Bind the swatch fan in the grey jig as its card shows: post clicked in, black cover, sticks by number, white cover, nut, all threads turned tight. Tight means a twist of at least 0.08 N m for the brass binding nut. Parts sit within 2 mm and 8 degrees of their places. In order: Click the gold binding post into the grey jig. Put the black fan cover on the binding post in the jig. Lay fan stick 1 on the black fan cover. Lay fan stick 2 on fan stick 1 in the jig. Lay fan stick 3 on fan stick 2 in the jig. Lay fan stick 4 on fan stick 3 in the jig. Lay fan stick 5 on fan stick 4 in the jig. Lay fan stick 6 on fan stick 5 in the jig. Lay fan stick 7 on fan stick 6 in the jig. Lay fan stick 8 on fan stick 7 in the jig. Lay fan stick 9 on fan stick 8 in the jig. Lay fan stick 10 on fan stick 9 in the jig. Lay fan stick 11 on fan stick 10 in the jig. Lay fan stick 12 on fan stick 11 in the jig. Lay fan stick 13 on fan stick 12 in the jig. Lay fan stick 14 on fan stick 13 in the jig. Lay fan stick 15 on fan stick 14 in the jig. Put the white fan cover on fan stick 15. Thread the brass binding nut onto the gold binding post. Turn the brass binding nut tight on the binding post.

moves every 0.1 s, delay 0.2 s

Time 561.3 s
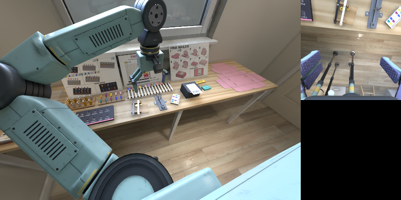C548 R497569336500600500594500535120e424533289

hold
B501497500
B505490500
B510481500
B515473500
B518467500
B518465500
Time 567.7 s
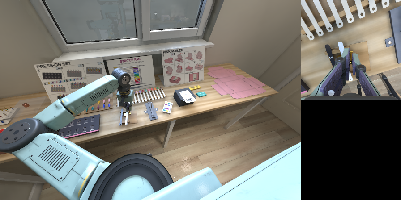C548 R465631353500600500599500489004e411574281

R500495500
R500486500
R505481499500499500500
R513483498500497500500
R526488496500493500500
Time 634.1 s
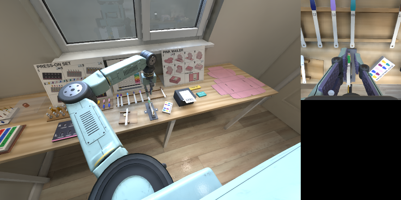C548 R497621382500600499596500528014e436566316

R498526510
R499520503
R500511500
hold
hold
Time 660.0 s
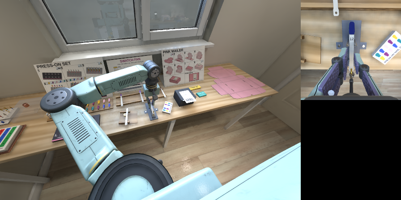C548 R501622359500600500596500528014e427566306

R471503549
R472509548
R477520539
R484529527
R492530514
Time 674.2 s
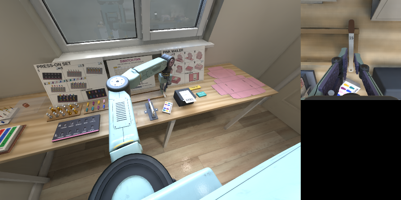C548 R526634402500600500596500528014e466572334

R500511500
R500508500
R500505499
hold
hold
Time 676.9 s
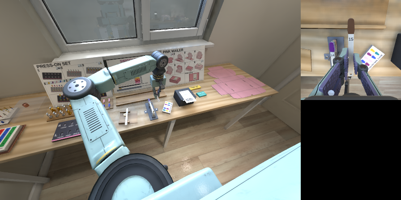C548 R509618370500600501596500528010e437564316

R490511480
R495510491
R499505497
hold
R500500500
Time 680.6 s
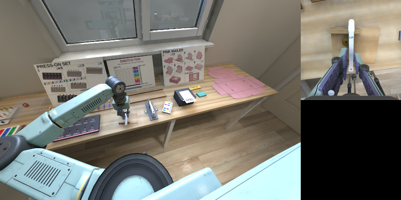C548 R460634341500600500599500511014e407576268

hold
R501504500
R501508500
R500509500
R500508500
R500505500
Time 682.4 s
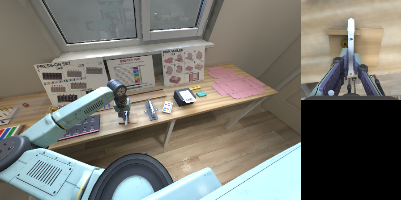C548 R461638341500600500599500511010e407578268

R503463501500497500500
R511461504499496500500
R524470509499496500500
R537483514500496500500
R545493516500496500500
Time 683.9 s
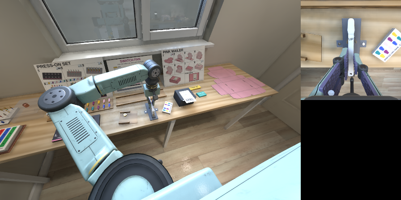C548 R502623356499600500596501528010e427565307

hold
R500502500
R500504500
R500505500
R500505500
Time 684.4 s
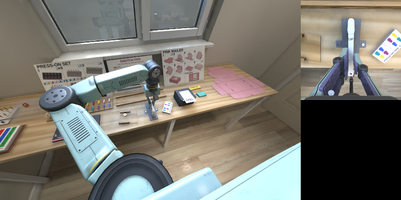C548 R502623356500600500596501528010e427565307

R500506500
R500506500
hold
hold
hold
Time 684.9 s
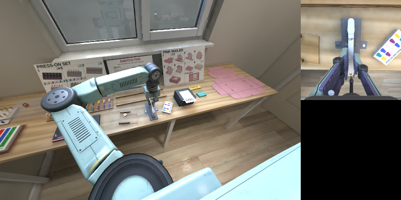C548 R502626356499600500596501528010e427566307

R500500500500500500516
hold
hold
hold
hold
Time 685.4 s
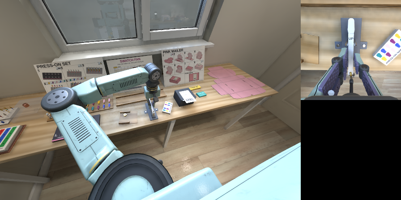C548 R502626356499600500596501528021e427566307

hold
R498496500
R495488499
R492485499500496500500
R491490498500490500500
R490495498500485500500
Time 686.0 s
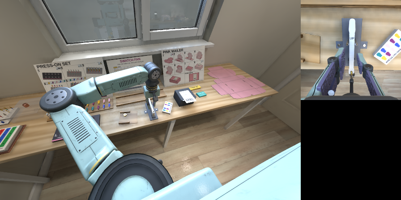C548 R501623356500600500596500528026e426564305

R489497498500482500500e493499491
R487498498500481500500e492501490
R486499497500481500500
R486499497500482500500
R486499497500482500500
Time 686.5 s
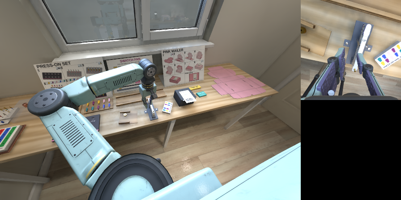C548 R496620355500600500585500552026e423563301

R485500498500481500500
R485500498500481500500
R485500497500482500500
R485500497500482500500
R485500497500482500500
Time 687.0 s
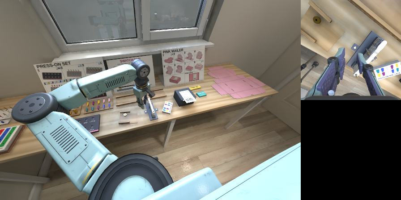C548 R487620353500600500560500580026e418562294

R485500498500482500500
R485500498500482500500
R485500497500482500500
R485500497500481500500
R485500497500481500500
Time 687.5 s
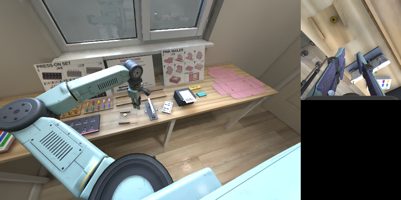C548 R479620352500600500530500595026e415561287

R486500498500482500500
R485500497500482500500
R486501497500482500500
R486501497500481500500
R487501498500481500500
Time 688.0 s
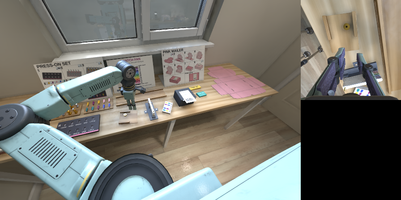C548 R471620350500600500496500600026e412559280

R487502498500482500500
R487503498500482500500
R488503498500482500500
R489503498500482500500
R490504498500481500500
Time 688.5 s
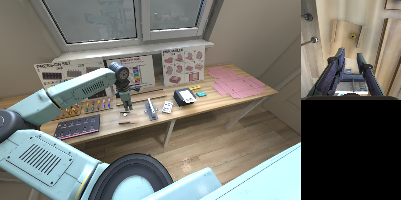C548 R465621349500600500465500594026e411558276

R490506498500481500500
R491507498499482500500
R492507499500482500500
R493507499500482500500
R494509499500482500500
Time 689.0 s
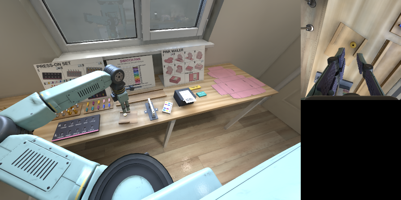C548 R459624348500600500436500577026e410558272

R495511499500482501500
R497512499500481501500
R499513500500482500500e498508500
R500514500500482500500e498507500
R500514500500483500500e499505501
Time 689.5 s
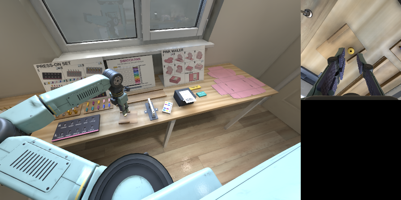C548 R456629347500600500414500550026e409558271

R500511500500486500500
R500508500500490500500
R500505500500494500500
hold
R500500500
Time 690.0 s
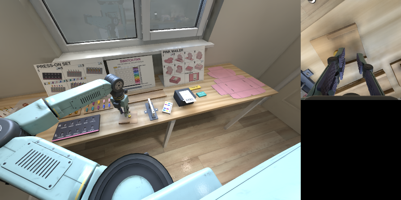C548 R456636347500600500403500524026e409561272

hold
hold
R507500498
R516500496
R525500493
R528500492
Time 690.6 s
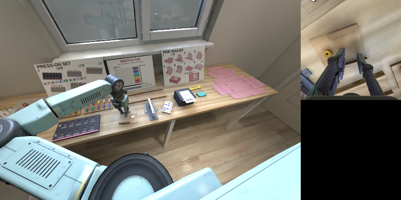C548 R457636347500600500403500523026e409561272

R525500493
R517500495
R509500497
hold
hold
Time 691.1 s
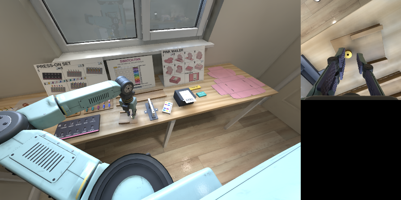C548 R470636344500600500403500523026e411560277

hold
R500504500
R500508499
R501510500
R500509500
R500506500
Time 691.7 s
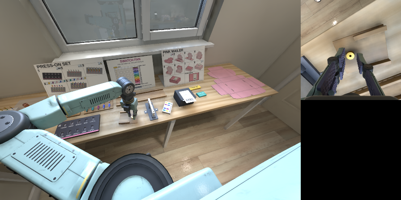C548 R470638343500600500403500523026e411561277

hold
hold
hold
R500500500500500500474
hold
hold
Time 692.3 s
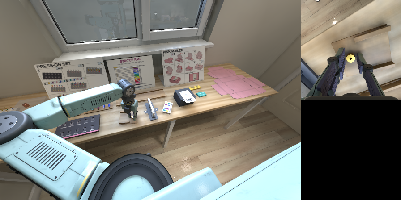C548 R470640343500600500403500523026e411562278

hold
hold
hold
hold
hold
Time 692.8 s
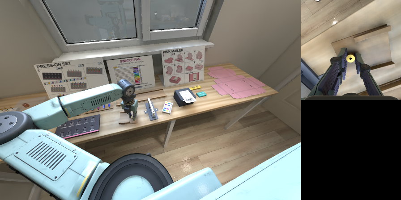C548 R470640343500600500403500523017e411562278

R500495500
R500487500500499500500
R500475500500495500500
R500464500500490500500
R505461500500486500500
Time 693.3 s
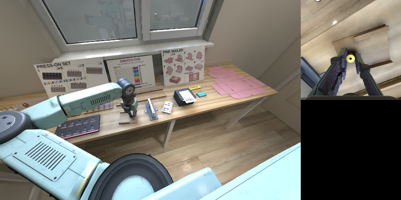C548 R470636343500600500402500522017e411559277

R512466500500485500500
R524476501500484500500
R536486501499484500500
R545494502499484500500
R549498502500484500500
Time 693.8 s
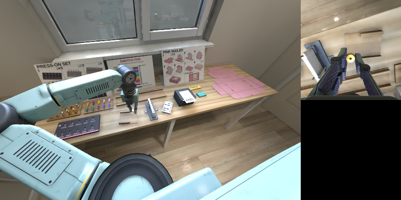C548 R476620344500600501400500498017e414550278

R547501501500484499500e522495534
R543503501500485499500e518508533
R532506501500488499500e513516527
R521508501501491500500e508512518
R509507500501495500500
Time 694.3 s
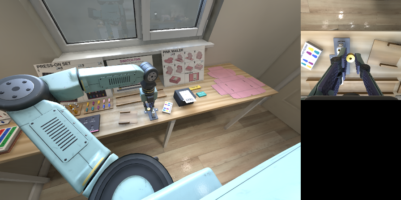C548 R499619345500600500405499470017e424547296

R503503500
hold
hold
hold
hold
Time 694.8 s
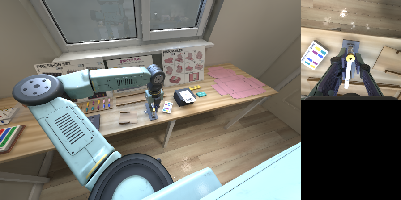C548 R505622345500600500407500462017e427550301

R500502500
R500503499
R500504499
R500505500500499500500
R500505500
R500504500
R500500500
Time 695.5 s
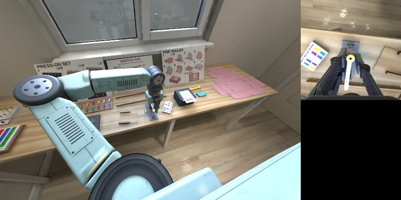C548 R505624345500600500408500461017e427551302

hold
hold
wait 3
R500500500500508500500
R500501500500518500500
R499501500500534500500
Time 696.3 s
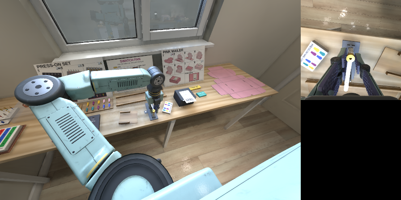C548 R505624345500600500407500462017e427551302

R499501500500548500500
R499501500500555500500
R500501500500557500500
R500501500500557500500
R500501500500556500500
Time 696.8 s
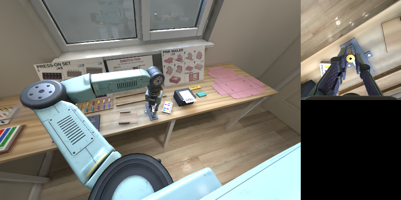C548 R505624345500600500407500537017e425555302

R500501500500556500500
R500501500500557501500e499515503
R500501500500556501500
R500501500499556500500
R500501500499556500500
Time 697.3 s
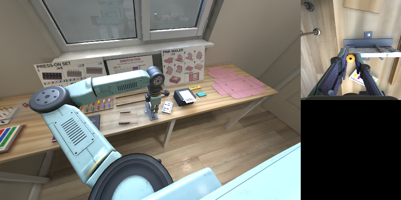C548 R505624345500600501485499599017e425562303

R500501500500556500500
R500501500500556500500
R500501500500555500500
R500501500500555501500
R500501500500556501500
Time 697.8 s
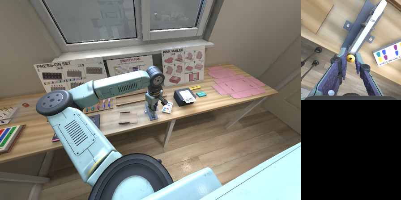C548 R505624345500600500577500564017e425567304

R500501500500557500500
R500501499500556500500
R500501499500556500500
R500501499500552500500
R500501500500533500500
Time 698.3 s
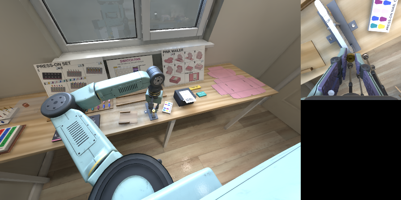C548 R505624345500600500594500466017e425571305

R500501500500513500500
hold
hold
R500501500500499500510
R500501500500499500508
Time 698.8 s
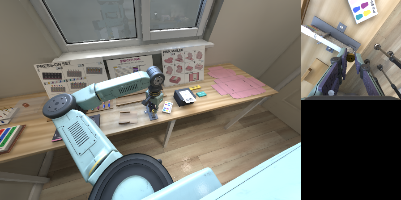C548 R505624345500600500573500432017e425572305

hold
hold
R500499500500496500500e501503501
R500499500500477500500
R500499500500457500500
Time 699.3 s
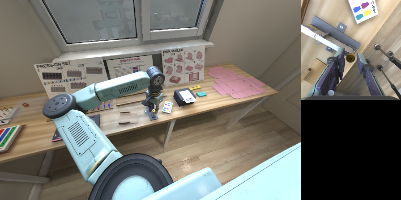C548 R505624345500600500575500434027e425573305

R499500500500447500500
R500500500500444500500
R500500500500442500500
R500500500500444500500
R499500501500444500500
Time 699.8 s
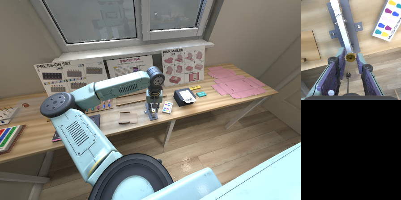C548 R506624345500600500598500521025e425569305

R499500501500443500500e500494499
R500500500500444500500
R500500500500444500500
R500499500500444500500
R499500500500443500500
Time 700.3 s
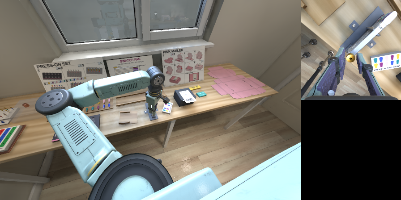C548 R505624345500600500533500595025e425565304

R499500500500443500500
R500500500500444500500
R500500499500443500500e500492498
R500500499501444500500
R500500500501445500500
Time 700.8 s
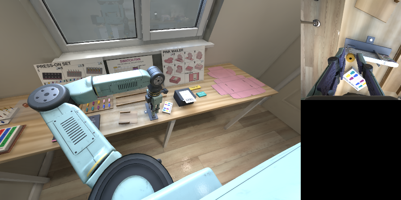C548 R505624345500600500442500582025e425560303

R500500500500443500500
R500500500500443499500
R500500499500444499500
R500500499500444500500
R500500500500443500500
